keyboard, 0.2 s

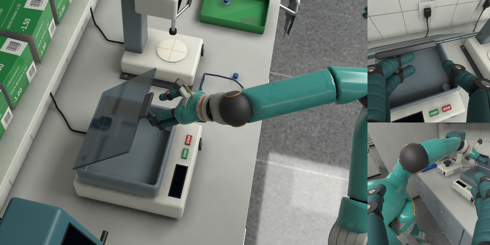R 522 733 751, -62 22 -75, -76 8 65, 126, tips 0 -75 146, 12 74 147, -12 74 147. L -11 930 647, -69 59 42, 52 0 86, 40, tips 0 29 146, 12 -29 147, -12 -28 146. Camera 1229, 5 84 54, 100 -5 0

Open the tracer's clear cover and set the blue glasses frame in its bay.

L> a35 r27 w8 i1 j2
